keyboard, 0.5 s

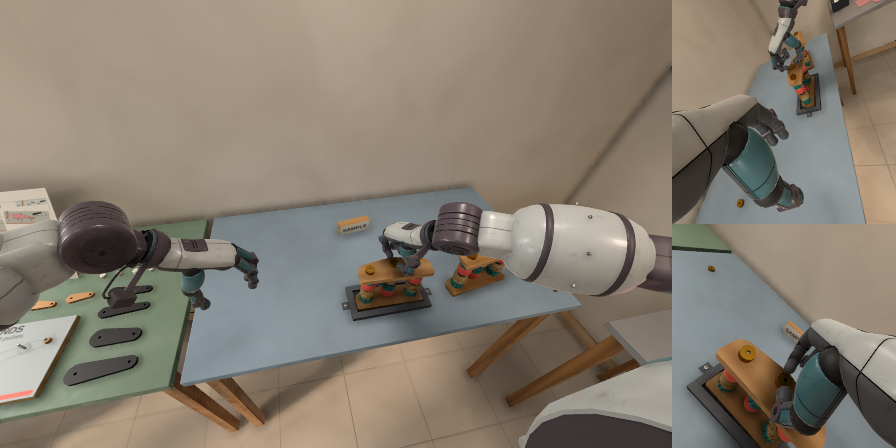R 162 580 446, 2 100 0, -46 1 89, 12, tips 24 35 132, 26 80 135, 9 56 79. L -233 498 310, 0 100 0, -81 0 -59, 79, tips 22 -8 153, 34 -107 155, 9 -108 155. Camera 1527, 0 70 72, 100 0 0

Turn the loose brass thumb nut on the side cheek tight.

R> a2 r1 w1 q34 z3 thumb 0 -1 0 index 0 1 0 middle 0 -1 10
